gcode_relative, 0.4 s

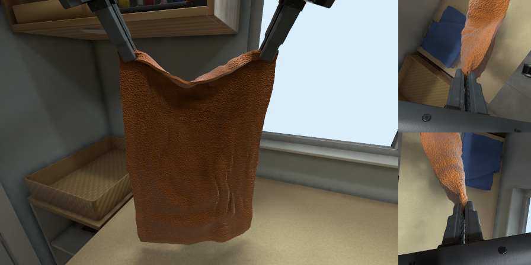R 457 -111 492, 33 26 -91, 94 0 34, 4. L 458 115 492, 33 -26 -91, -94 0 -34, 4. Base. Head 0 22. Camera 133 0 480, 93 0 -38, 0 -100 0

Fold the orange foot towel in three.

T1 G91 G1 X-0.1 Y-0.8 Z0.0 A0.0 B0.0 C0.0 S0.0
T2 G91 G1 X-0.1 Y-0.8 Z-0.1 A0.0 B0.0 C0.0 S0.0
M100 (base) 7.1 -0.8 -12.0
